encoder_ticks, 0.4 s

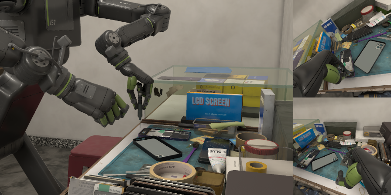R joints 106 86 -146 124 32 -6 91, 370 -243 136, 0 65 -76, 100 0 0, 16, tips 17 25 107, 17 69 108, 6 44 74, -10 40 66, -21 39 59. L joints 80 13 -111 120 -141 96 -47, 367 7 107, 0 -8 -100, -95 -30 2, 2, tips 16 -34 124, 16 -56 126, 6 -45 62, -10 -44 56, -20 -38 54. Torso joints 450. Base. Camera 690 -953 349, -29 93 -21, 95 30 -1
3257,3023,388,3456,2410,1983,3086,16,17,25,107,17,69,108,6,44,74,-10,40,66,-21,39,59,2955,2200,782,3416,445,3142,1511,2,16,-34,124,16,-56,126,6,-45,62,-10,-44,56,-20,-38,54,450,0,0,2048

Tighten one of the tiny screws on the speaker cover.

3270,3024,376,3456,2420,1983,3077,16,17,25,107,17,69,108,6,44,73,-10,40,66,-21,40,59,2945,2098,816,3288,641,3280,1815,0,18,-52,118,20,-36,118,6,-45,62,-10,-44,55,-20,-38,55,449,0,0,2048
